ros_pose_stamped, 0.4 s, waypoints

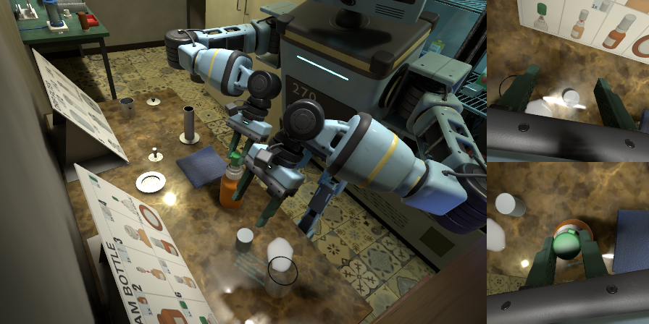R 413 -28 1007, 43 7 -90, 15 -99 0, 28. L 549 152 1072, 46 -5 -89, -10 -99 0, 68. Base. Camera 840 368 1524, -56 -48 -67, -72 69 11
right_pose: {position: {x: 0.4127, y: -0.0280, z: 1.0066}, orientation: {x: -0.972, y: -0.071, z: -0.221, w: 0.019}}
right_gripper: {position: 0.0283}
left_pose: {position: {x: 0.5487, y: 0.1518, z: 1.0718}, orientation: {x: 0.970, y: -0.049, z: 0.237, w: 0.012}}
left_gripper: {position: 0.0679}
base: {forward: 0.0000, left: 0.0000, turn_left: 0.000}

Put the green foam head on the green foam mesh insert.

right_pose: {position: {x: 0.4124, y: -0.0280, z: 0.9929}, orientation: {x: -0.973, y: -0.071, z: -0.218, w: 0.018}}
right_gripper: {position: 0.0227}
left_pose: {position: {x: 0.5488, y: 0.1518, z: 1.0714}, orientation: {x: 0.970, y: -0.049, z: 0.237, w: 0.012}}
base: {forward: -0.0001, left: 0.0001, turn_left: 0.000}
